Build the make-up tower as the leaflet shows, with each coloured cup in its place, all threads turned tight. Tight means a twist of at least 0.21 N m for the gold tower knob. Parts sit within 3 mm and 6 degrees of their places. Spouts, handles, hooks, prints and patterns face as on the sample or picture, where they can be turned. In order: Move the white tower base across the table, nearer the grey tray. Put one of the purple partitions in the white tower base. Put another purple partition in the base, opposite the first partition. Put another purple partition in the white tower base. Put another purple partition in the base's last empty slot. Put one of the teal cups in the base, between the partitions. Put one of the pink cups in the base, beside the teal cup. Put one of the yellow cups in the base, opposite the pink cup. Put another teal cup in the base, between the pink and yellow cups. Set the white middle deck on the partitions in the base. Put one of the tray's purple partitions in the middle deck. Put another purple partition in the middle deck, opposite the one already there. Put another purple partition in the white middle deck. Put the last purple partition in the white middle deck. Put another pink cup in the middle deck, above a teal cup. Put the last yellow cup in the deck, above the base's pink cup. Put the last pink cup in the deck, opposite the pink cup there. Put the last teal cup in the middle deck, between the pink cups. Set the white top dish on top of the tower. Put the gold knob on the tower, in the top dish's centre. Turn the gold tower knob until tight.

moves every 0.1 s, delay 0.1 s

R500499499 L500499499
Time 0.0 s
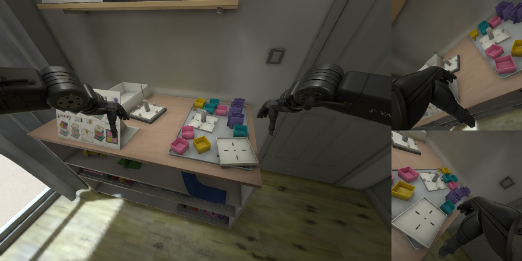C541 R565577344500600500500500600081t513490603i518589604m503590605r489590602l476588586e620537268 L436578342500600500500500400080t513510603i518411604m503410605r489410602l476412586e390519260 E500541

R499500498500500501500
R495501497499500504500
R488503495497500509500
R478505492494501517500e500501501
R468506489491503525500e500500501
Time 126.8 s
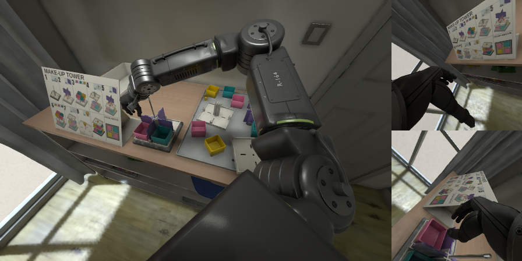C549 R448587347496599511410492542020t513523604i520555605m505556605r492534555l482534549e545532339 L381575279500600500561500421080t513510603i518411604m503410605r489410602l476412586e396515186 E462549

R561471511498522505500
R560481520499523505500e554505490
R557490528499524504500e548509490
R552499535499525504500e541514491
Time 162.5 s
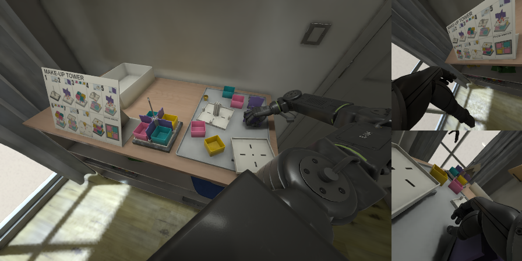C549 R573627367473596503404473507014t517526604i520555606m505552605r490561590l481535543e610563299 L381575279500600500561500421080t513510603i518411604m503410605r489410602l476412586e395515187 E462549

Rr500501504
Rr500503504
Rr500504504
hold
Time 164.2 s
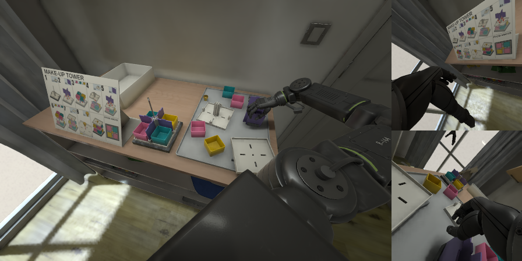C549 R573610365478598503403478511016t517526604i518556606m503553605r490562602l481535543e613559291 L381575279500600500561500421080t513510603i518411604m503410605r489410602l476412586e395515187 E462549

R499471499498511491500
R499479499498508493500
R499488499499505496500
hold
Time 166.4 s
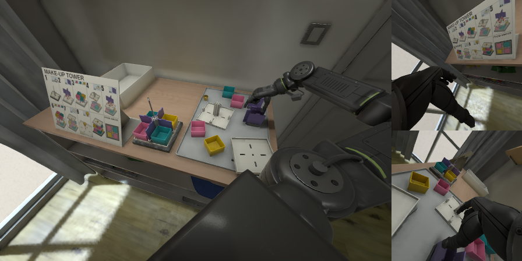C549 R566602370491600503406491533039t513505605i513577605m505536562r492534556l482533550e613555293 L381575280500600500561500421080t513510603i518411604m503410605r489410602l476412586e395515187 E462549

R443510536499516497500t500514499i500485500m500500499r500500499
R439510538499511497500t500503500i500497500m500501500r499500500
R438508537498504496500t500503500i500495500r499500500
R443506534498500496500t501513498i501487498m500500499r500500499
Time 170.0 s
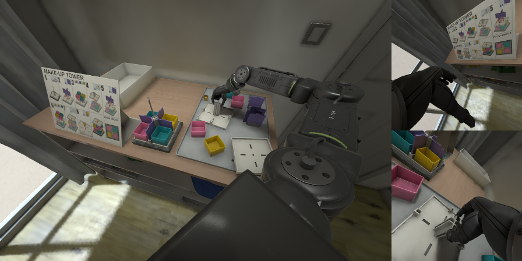C549 R532612392501600500411500545016t513520604i513559605m505537560r492534554l482533548e594559322 L381575279500600500561500421080t513510603i518411604m503410605r489410602l476412586e395515186 E462549

R488450494500495500500i501485496m500500497r500500498l501500498
R479444490500491500500t501514497r500500498
R469439486499486500500m500500497r500500498l500500498
R462439483499484500500e478491518 Le500500500
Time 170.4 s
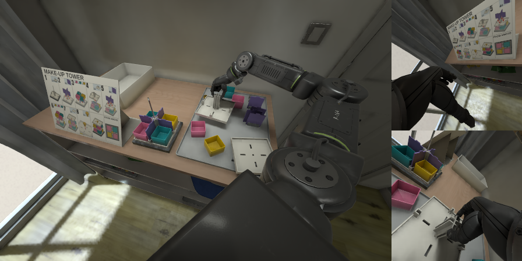C549 R528597391500600500408500540015t513520604i512558605m505537557r492533552l483533546e592558324 L381575279500600500561500421080t513510603i518411604m503410605r489410602l476412586e395515186 E462549

R458439480499482500500m500500498r500500498l500500498
R456441478499482499500m500500498r500500498
R455443476499482499500
R453445475499482499500e463475521
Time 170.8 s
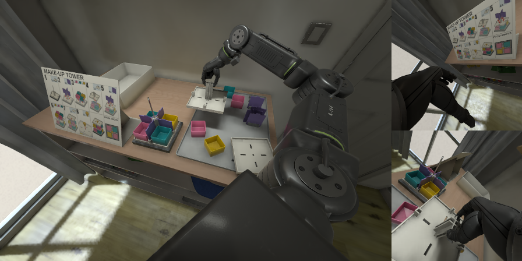C549 R515578385501600499402501522015t513520604i512558605m505537555r492533549l482533544e583554330 L381575279500600500561500421080t513510603i518411604m503410605r489410602l476412586e395515186 E462549

R451447474499483500500m500501498r500501499l500501499e466465515
R449449473499486500500e465456511
R447454470499490500500e466455507
R444461468e467456503
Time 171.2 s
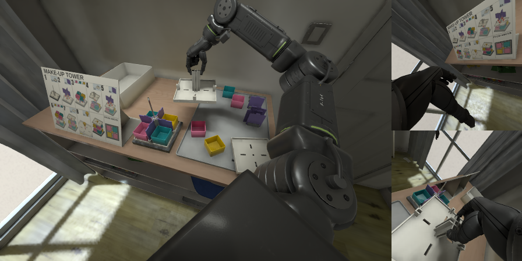C549 R498562377502600498400502503016t513520604i512558605m505538553r492534548l482534544e572542335 L381575279500600500561500421080t513510603i518411604m503410605r489410602l476412586e395515186 E462549

R440473467500503500500r499501499l500501499e469461501
R437484467501511501500e470468500
R436496469501516501500e469476501
R437503473502518502500e467483503
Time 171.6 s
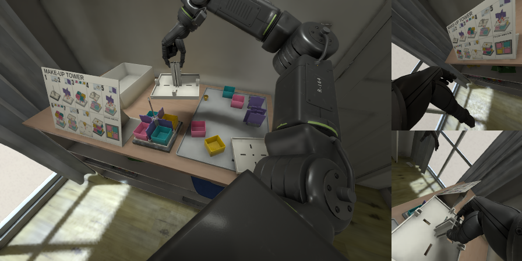C549 R479554367502600498400502507016t513520604i512558605m505538552r491535548l482535543e562531335 L381575279500600500561500421080t513510603i518411604m503410605r489410602l476412586e395515186 E462549

R444506478502516502500t500515496r500501499
R453506483502513502500
R465504487501509502500
R475502491501506502500
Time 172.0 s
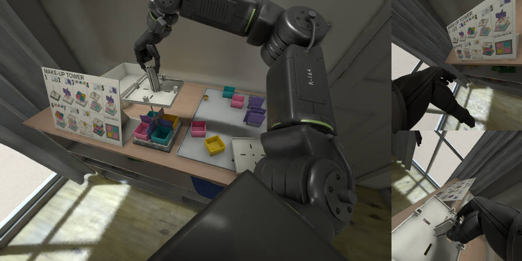C549 R461556360501600500403501524016t512520604i512558605m505538552r491536547l482535543e553527336 L381575279500600500561500421080t513510603i518411604m503410605r489410602l476412586e396515186 E462549

R486501494
hold
hold
hold
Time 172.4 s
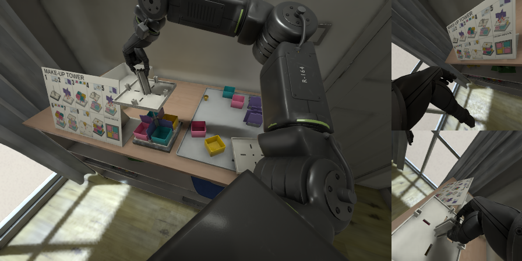C549 R456556359500600500404500528016t512520604i512558605m505538552r491536547l482535543e550526336 L381575279500600500561500421080t513510603i518411604m503410605r489410602l476412586e396515186 E462549

hold
hold
hold
hold
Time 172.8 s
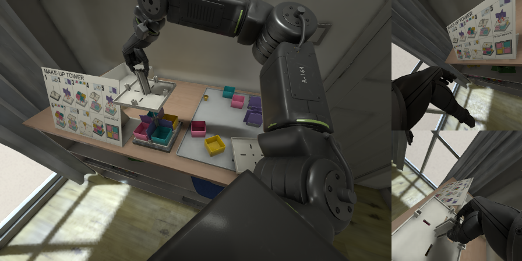C549 R456556359500600500404500528016t512520604i512558605m505538552r491536547l482535543e550526336 L381575279500600500561500421080t513510603i518411604m503410605r489410602l476412586e396515186 E462549

R502498499
hold
hold
hold
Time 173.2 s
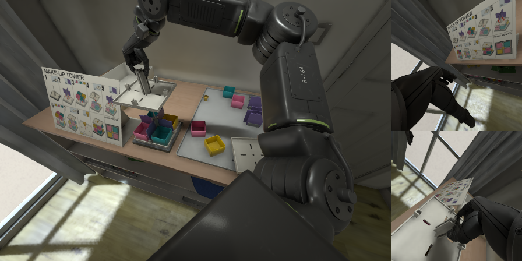C549 R456556359500600500404500528016t512520604i512558605m505538552r491536547l482535543e550526336 L381575279500600500561500421080t513510603i518411604m503410605r489410602l476412586e396515186 E462549

R501499499
R501501499
R500503499499501500500
R500504499
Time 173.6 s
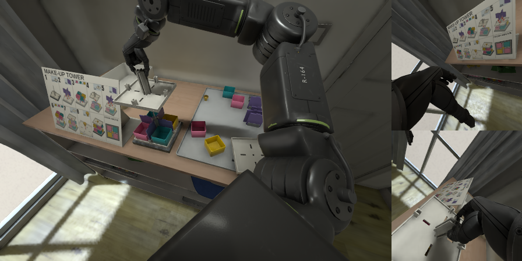C549 R456557359500600500404500528016t512520604i512558605m505538552r491536547l482535543e550527336 L381575279500600500561500421080t513510603i518411604m503410605r489410602l476412586e396515186 E462549

R500505498499501500500
R500505498
R501505498
R501505499
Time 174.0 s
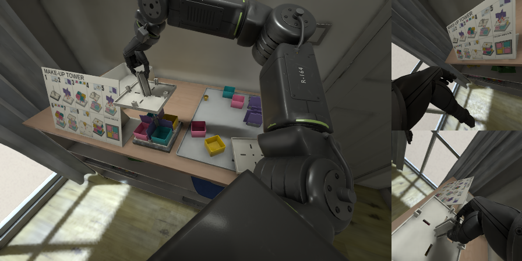C549 R456559359500600499404500529016t512520604i512558605m505538552r491536547l482535543e550527336 L381575279500600500561500421080t513510603i518411604m503410605r489410602l476412586e396515186 E462549

R501505499
R501505499
R501505499
R501505499
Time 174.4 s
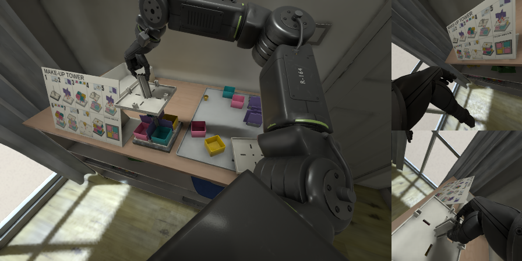C549 R456561359500600499404500529016t512520604i512558605m505538552r491536547l482535543e551528337 L381575279500600500561500421080t513510603i518411604m503410605r489410602l476412586e396515186 E462549

R501505499
hold
hold
hold
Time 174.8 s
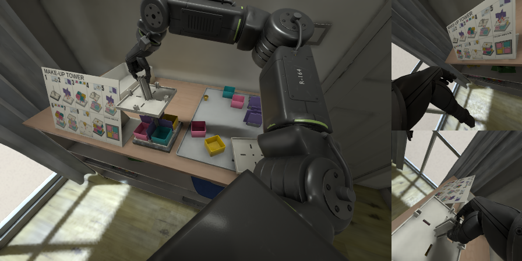C549 R456563359500600499404500529016t512520604i512558605m505538552r491536547l482535543e551529337 L381575279500600500561500421080t513510603i518411604m503410605r489410602l476412586e396515186 E462549

hold
R501507499
R501516499
R501525499e500506502
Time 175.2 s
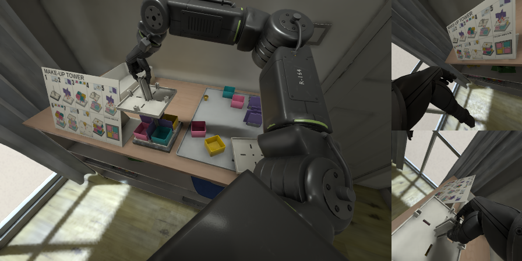C549 R456565359500600499404500529016t512520604i512558605m505538552r491536547l482535543e551530337 L381575279500600500561500421080t513510603i518411604m503410605r489410602l476412586e396515186 E462549

R501529499
R501531499
R501531499
R501531499
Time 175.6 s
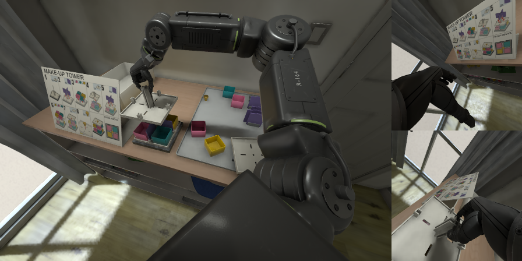C549 R456574359500600499404500529016t512520604i512558605m505538552r491536547l482535543e552532338 L381575279500600500561500421080t513510603i518411604m503410605r489410602l476412586e396515186 E462549

R501529498
R501524498500500500500
R501519498
R501514499
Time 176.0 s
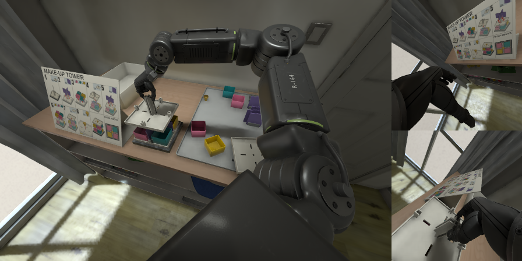C549 R456583358500600499404501529016t512520604i512558605m505538552r491536547l482535543e552536339 L381575279500600500561500421080t513510603i518411604m503410605r489410602l476412586e396515186 E462549

R501510499
R501508499
R501506499
hold
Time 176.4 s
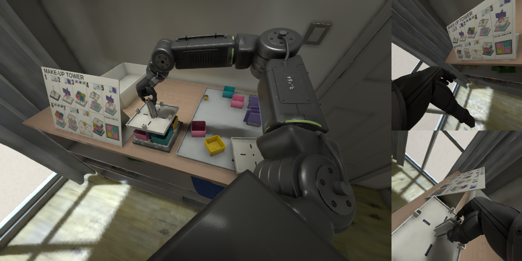C549 R456587359500600499404501529016t512520604i512558605m505538552r491536547l482535543e552537340 L381575279500600500561500421080t513510603i518411604m503410605r489410602l476412586e396515186 E462549

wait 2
R501500499t501511498i502489498
Rt501504499i501496499
Rt500499500i500501500
R500498499t500499500
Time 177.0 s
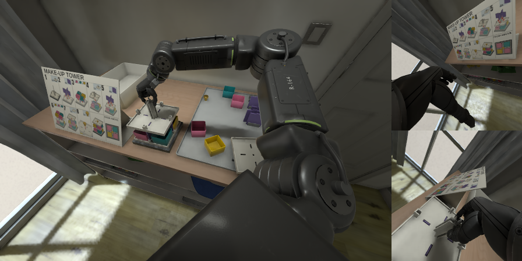C549 R456587359500600499404500529017t512519604i513559605m505538552r491536547l482535543e552537340 L381575279500600500561500421080t513510603i518411604m503410605r489410602l476412586e396515186 E462549

R500491499t500498500i500502500
R500481499t500498500i500502500e498491498
R501472499t500495500i500506500m500500502r500499501l500500501e498488497
R501466499t501495500m500499505r500498503e498486496
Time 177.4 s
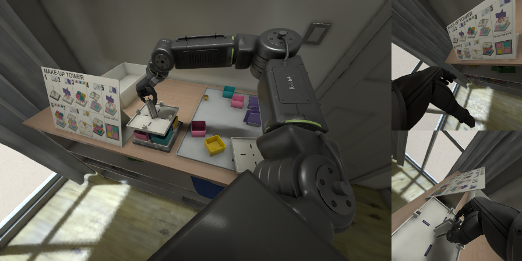C549 R456584358500600499404501529020t512517604i512561605m505538552r491536547l482535543e552535339 L381575279500600500561500421080t513510603i518411604m503410605r489410602l476412586e396515186 E462549

R501467499r500499505l500499503
R501472499m500500505r500499504l501498505
R501481499m500500505
Rm500500505r500500502l500500503
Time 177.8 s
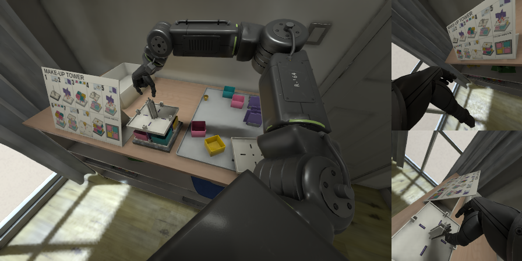C549 R456574359500600499404500529027t512512604i512566605m505537558r491534551l482533546e552532338 L381575279500600500561500421080t513510603i518411604m503410605r489410602l476412586e396515186 E462549

Rl500500501
Rr500500502l500500501
Rl500500501
Rr500500502l500500501
Rt500499500i501502500
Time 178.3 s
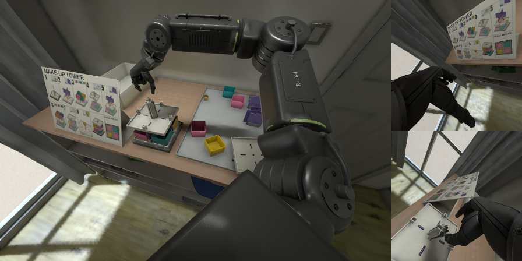C549 R456573359500600499404501529027t513512604i512566605m505537562r492534555l482533549e552532338 L381575279500600500561500421080t513510603i518411604m503410605r489410602l476412586e396515186 E462549

Rt500495501i502507501m499500510
Rt500487501i504515501m499509527
Rt500481499i506519499m499533540
Rt500482498i505516498m501550533l501500501
Ri504509498m501541517
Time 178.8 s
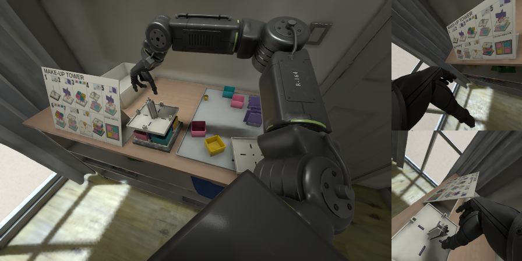C549 R456573359500600499404501529067t512495604i518585605m504563602r492534555l482533549e552532338 L381575279500600500561500421080t513510603i518411604m503410605r489410602l476412586e396515186 E462549

Rm501525503
Rm500510499
hold
R505501501500502500500t500505501i500495501m500493500
